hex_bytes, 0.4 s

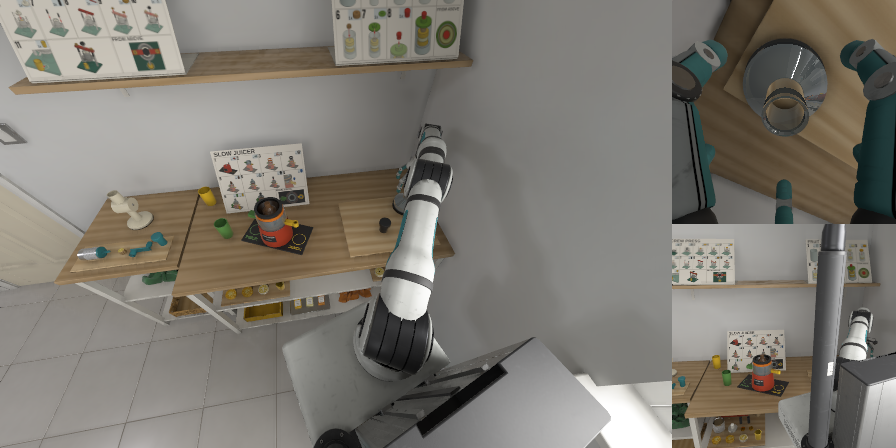R 358 727 812, 0 100 0, -99 0 15, 146, tips 0 -81 146, 77 -25 147, 48 65 147, -47 65 147, -77 -25 147. Base. Camera 1647, 0 78 62, 100 0 0

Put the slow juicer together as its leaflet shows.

808810B007E280E8001E280081E8027D48148047D77DA8048117E17FE83080D804800800800
